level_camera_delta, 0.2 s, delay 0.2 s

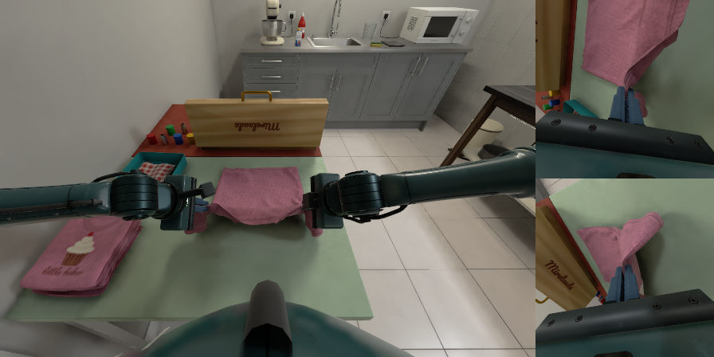R 101 408 339, -22 80 56, 0 57 -82, 3. L -165 411 337, 21 80 56, 0 58 -82, 3. Base. Head 0 43. Camera 1349, 0 68 73, 100 0 0

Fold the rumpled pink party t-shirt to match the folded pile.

R500526461494501499501 L500525461494499500500
